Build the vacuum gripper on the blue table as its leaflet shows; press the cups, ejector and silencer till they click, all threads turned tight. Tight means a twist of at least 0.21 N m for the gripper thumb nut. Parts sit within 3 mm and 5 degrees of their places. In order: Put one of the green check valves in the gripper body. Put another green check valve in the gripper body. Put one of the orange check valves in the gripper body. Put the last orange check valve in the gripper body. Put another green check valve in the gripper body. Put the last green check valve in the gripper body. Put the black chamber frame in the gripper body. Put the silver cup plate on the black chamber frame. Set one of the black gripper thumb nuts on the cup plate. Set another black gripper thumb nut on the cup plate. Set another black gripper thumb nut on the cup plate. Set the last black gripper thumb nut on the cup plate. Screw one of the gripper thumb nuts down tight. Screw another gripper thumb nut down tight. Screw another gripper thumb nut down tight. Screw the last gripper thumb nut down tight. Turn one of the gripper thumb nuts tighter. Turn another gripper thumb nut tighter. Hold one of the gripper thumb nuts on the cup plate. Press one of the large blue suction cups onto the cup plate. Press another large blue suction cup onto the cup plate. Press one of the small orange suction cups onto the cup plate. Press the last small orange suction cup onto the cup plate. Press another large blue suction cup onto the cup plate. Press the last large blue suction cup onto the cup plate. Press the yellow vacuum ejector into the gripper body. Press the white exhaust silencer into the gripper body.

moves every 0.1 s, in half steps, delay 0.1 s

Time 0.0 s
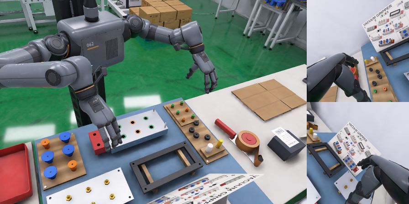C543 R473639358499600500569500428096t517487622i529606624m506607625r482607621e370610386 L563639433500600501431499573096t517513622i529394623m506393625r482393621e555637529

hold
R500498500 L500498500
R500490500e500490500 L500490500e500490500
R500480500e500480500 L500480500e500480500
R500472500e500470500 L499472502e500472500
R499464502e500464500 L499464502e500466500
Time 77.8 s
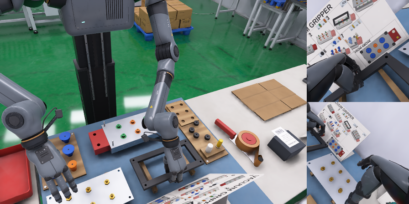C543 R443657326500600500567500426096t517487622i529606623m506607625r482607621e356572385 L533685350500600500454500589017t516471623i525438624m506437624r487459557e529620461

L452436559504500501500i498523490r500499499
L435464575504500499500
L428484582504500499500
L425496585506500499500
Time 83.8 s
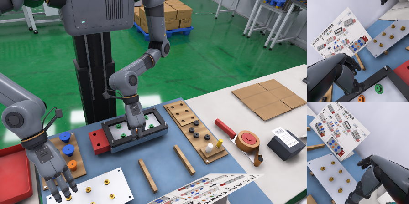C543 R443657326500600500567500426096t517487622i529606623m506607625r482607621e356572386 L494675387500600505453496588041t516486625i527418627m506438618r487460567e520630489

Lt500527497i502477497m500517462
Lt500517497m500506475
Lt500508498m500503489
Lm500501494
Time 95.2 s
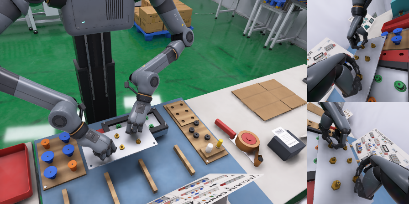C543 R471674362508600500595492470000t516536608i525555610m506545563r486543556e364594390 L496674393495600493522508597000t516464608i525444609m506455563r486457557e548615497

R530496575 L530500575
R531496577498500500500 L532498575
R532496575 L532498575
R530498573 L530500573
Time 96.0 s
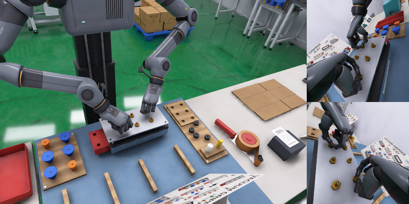C543 R483674390508600499595492469000t516536608i525555610m506545563r486543556e368611402 L508675421495600493522508597000t516464608i525444609m506455563r486457557e553600523

R503502507
L500502500500502498500
hold
L500498502
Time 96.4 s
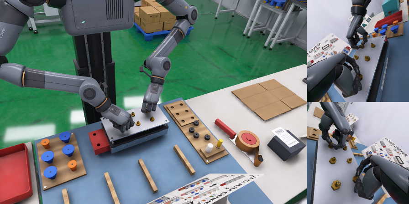C543 R483675391508600499595492470000t516536608i525555610m506545563r486543556e368611403 L509676421495600493522508597000t516464608i525444609m506455563r486457557e553599524

R500498502
hold
hold
hold
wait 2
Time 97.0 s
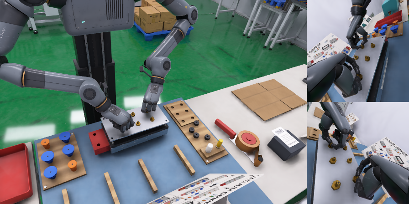C543 R483675391508600499595492470000t516536608i525555610m506545563r486543556e369611403 L509676422495600493522508597000t516464608i525444609m506455563r486457557e553599524

R498496501
hold
hold
hold
R500508500502498500500 L500506502502498500500
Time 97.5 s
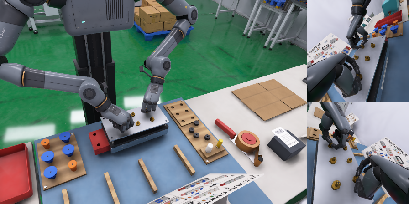C543 R483675391508600499595492470000t516536608i525555610m506545563r486543556e368611403 L509676422495600493522508597000t516464608i525444609m506455563r486457557e553599524

R502518499504496501500 L500516502504498501500
R502520499 L500520502504498501500
R502518500502498499500 L502518500
R500520502 L500520502
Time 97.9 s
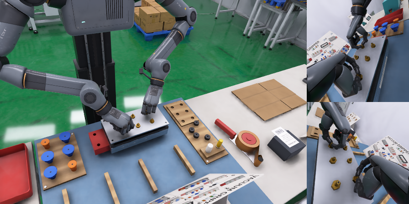C543 R484680391508600502595493471000t516536608i525555610m506545563r486543556e370612403 L509680422495600495520506598000t516464608i525444609m506455563r486457557e552602523

R498520501 L498520501
R500512500 L500514502
R500506500t505522487i498480484 L500508500t505480488i499520484
Rt502508496i500492495 Lt501493497i499508496
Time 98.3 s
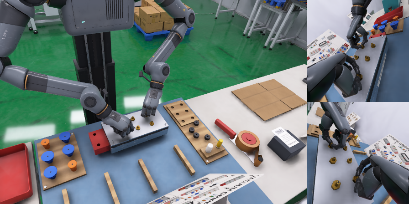C543 R483683391508600502595493471000t516536608i525555610m506545563r486543556e371613404 L509683422495600495520506598000t516464608i525444609m506455563r486457557e550603523

R500500500500500500500t500499500i500501500 Lt500501500i500499500
Rt500498500
Rt500498500i500502500 Lt500502500i500497500
Rt500498500i500502500 Lt500503500i500497500
Rt501495499i501506499m500499502r500499502 Lt500506500i500494500m500500502r500501501
Rt501492500i501510499m500499506r500499505 Lt501510501i501492500m500501505r500501505
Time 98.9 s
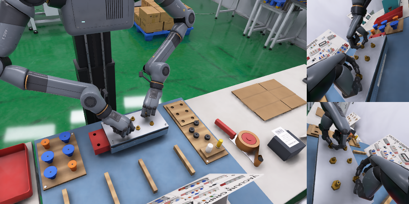C543 R483683391508600502595493471001t516533608i525558610m506545563r486543556e371613404 L509683422495600495521506598001t516466607i525441609m506455563r486457557e550603523

Rt501494499i501507499m500500507r500499506 Lt501510501i501494500m500500506r500503507
Rt501497500m500500506r500499505 Lt501508500m500500506r500502507
Rm500500506r500499505 Lt500500499m500500506r500501505
Rm500499505r500499504 L500498500t500497500m500501505r500500503
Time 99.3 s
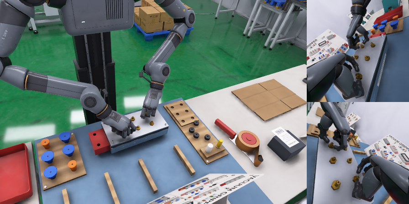C543 R483683391508600502595493471011t517527607i526566609m506544570r487541562e371613404 L509684422495600495521506598015t517476608i526434609m506455570r487460564e550603523

Rr500499504
Lt500498500m500500502r500500501
Lm500500501
R500498502t500501500 L500498500
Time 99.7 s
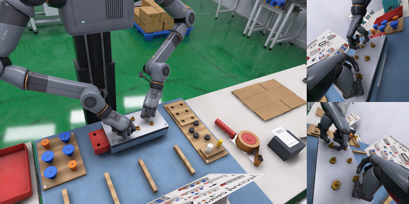C543 R483683391508600502595493471011t517527608i526566609m506543574r487540567e371613404 L509683422495600495521506598011t517473608i526434609m506456575r487460566e550603523

R500488502 L500488500
R499474498 L502474500e515482499
R490462489 L514460503e524468502
R482454481 L524454503e530458503
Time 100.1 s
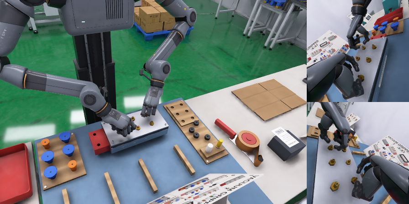C543 R483678390508600502595493471010t517528608i526566609m506543574r487540567e369611402 L510678422495600495521506598010t517472607i526434609m506456575r487460566e553600523

R482462479 L526462504e526460504
R485474484 L522474503e520468503
R492488492 L512488501
hold
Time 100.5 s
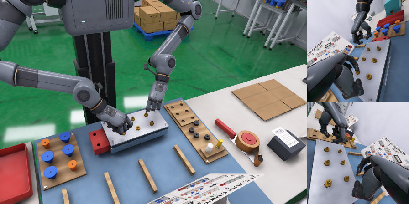C543 R479672387508600502595493471010t517528608i526566609m506543574r487540567e365606399 L514672423495600495521506598010t517472607i526434609m506456575r487460566e558593524

hold
R500500500
hold
Lt500503504i500496505m500500504
Lt499513513i501484514m500496522
Lt500526516i503469515m500474542
Lt500534511i503468509m500451544
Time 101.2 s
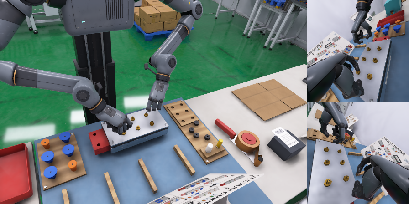C543 R479672387508600502595493471010t517528608i526566609m506543574r487540567e365606399 L514672423495600495521506598023t517479616i526424620m506456588r487460566e558593524

Lt500528502i502476500m500442527
Lt500516498m500462508
Lt500506498m500479500
hold
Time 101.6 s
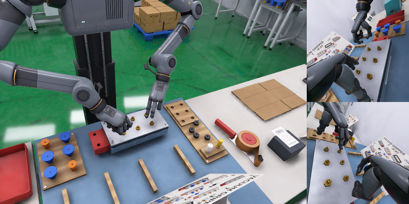C543 R479672387508600502595493471010t517528608i526566609m506543574r487540567e365606399 L514672423495600495521506598096t517511622i529398625m506399624r487460566e558593524

hold
hold
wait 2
Rt500497504i500504506m500500505
Rt499487512i501516514m500506522
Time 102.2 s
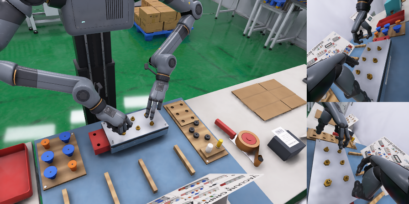C543 R479672387508600502595493471010t517528608i526566609m506543575r487540567e365606399 L514672423495600495521506598096t517513622i529398625m506393624r487460566e558593524

Rt500474516i503531515m500529543
Rt500466511i503532509m500552544
Rt500471503i502524501m500556528
Ri501511498m500540508
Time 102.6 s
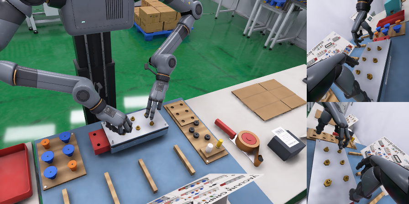C543 R479672387508600502595493471074t517498624i528600625m506578622r487540567e365606399 L514672423495600495521506598096t517513622i529398625m506393624r487460566e558593524

hold
hold
hold
Rm500501500
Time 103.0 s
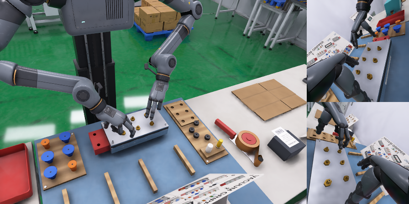C543 R479672387508600502595493471096t516487622i529606623m506607625r487540567e365606399 L514672423495600495521506598096t517513622i529398625m506393624r487460566e558593524

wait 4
R498498500t500501500m500499500 L502498500t500498501i500499500m500501500
R499484498t500506502i499494501m500494500 L515494497500502500500t500487502i500504500m500507500
R494470492500498502500t500511502i499489501m500488500 L530488493500506500500t500482502i499510500m500512500
R477454474500492502500t500514502i499489501m500488500 L555490484500510498500i499511500m500513500
R457446453500484502500t500511500i499488500m500488500 L577496479502514499500t500490499i499510499m500512500
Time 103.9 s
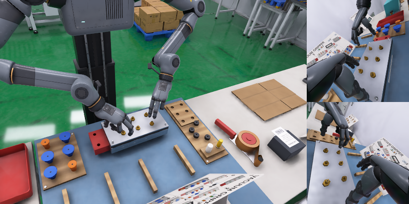C543 R477666385507600502596493474082t517497624i528596625m506597625r487540567e363601396 L521671421495600495525506597075t517497624i528407625m506404624r487460566e562587521

R438456432499476504500t500509499i499488500m500488500 L588500475502516499500t500490499i499510499m500512500
R425474417499472506500t500509499i499489500m500488500 L588498473503516497500t500491500i499511500m500512500
R422488412499474506500t500512500i499489500m500488500 L582498476503514497500t500492500i499513500m500512500
R423496414499474506500t500513500i499490500m500489500 L579498479500514498500i499506500m500511500
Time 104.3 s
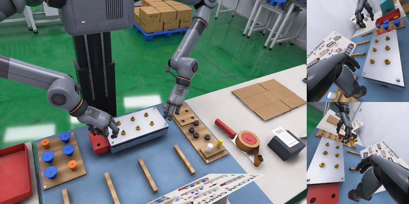C543 R462660368504600501600496492056t517509623i527582625m506583625r487540567e357576386 L540671416497600498536503593051t517486624i527420625m506418624r487460566e571573510

R433498427499478506500t500508500i500497500m500497499r500500499 L572500482500512498500t500497500i500505500m500505500e520448447
R446498440499482504500t500498500i500499500m500499500r500500499 L563502484502510499500t500497500i500502500m500504500e516454450
R454500450499484504500t500501500i500497500m500498500r500501500 L557504486502510499500t500497500e511462451
R461500456500486502500t501509499i500494499m500495499r500500499 L559504485503510497500t500494500i500503500m500504500e507478463
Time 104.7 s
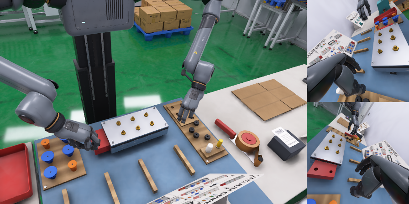C543 R450659355501600500600499507046t517514624i526577625m506578624r487540566e358564383 L554671412498600498544503590041t517483623i526425625m506425624r487460566e574563499

R471500467500490502500t502529493i499486497m500486496r500500498 L562512481503512497500t500499500i500501500m500501500e502508474
R478500479500492502500t500502500i500499500m500499500r500500501 L564520482502512499500t500494499i500503499m500503499e499534479
R490498489i500503501 L563538484502512500500t500501500i500499500m500498500e495550476
R497500497r500500502 L559556485500512498500
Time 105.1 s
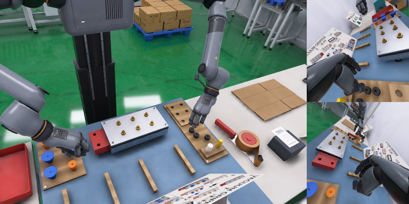C543 R445659350501600500599499513030t517525623i526572624m506572624r487540566e358563383 L568676408499600500551501586034t517478623i526427624m506427624r487460566e574569493

L537564490500508498500
L515564495
L504546499
L500522500
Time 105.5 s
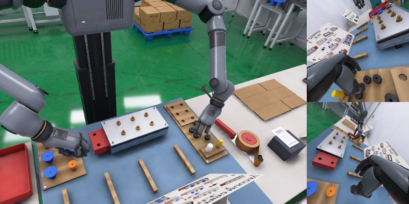C543 R445659349500600500599500513038t517519623i526574625m506575624r487540567e358563383 L573689407499600500554500584039t517481623i526426624m506425624r487460566e571581488

L500508502
L500504502
hold
hold
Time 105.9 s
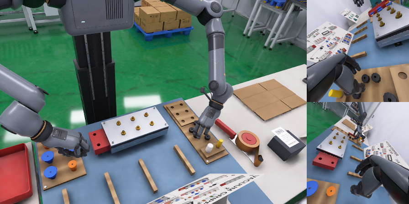C543 R445659350500600500599500513038t517519623i526574625m506575624r487540567e358563383 L573690407500600500554500584039t517481623i526426624m506425624r487460566e571582488

hold
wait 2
L496514501
L489528504
L487536505
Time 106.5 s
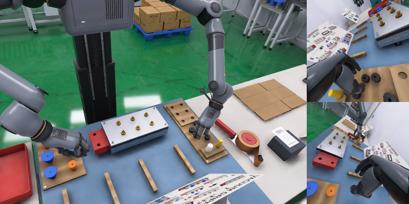C543 R445659350500600500599500513038t517519623i526574625m506575624r487540567e358563383 L572692407500600500554500584039t517481623i526426624m506425624r487460566e570584487

L493532504t500497500i500502500m500502500
L493522503t500495500i500504500m500505500
L498508501i500504500
Lt500496500i500504500m500505500
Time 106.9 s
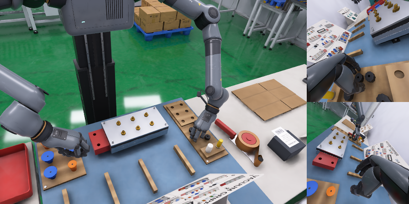C543 R445659349500600500599500513038t517519623i526574625m506575624r487540567e358563383 L570698408500600500554500584033t517478623i526428624m506428624r487460566e569587487

Lt500496500i500504500m500505500
Li500504500
Lt500496500i500504500m500505500
L500500500t500496500i500504500m500505500
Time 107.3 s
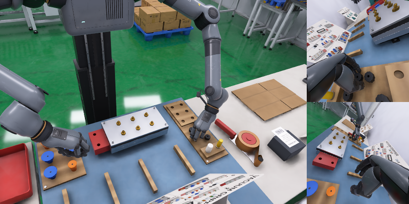C543 R445659349500600500599500513038t517519623i526574625m506575624r487540567e358563383 L570698408500600500554500584024t517474624i525433624m506433624r487460566e569587487

Lt500501500i500504500m500499500
Li500502500m500499500
Lt500492498i500502499m500504498r500500499
Lt501484496i500505498m500508497r500500497
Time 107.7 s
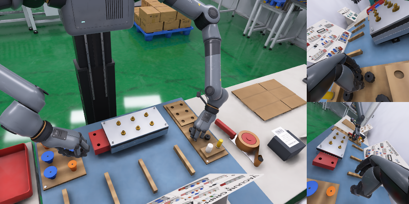C543 R445659349500600500599500513038t517519623i526574625m506575624r487540567e358563383 L570698408500600500554500584024t517475624i525435625m506433625r487460566e569587487

Lt501487497i500503499m500506498
L500496500t501486497i500505499m500507498r500500497
L500482500t501487497r500500497e508480500
L500460500
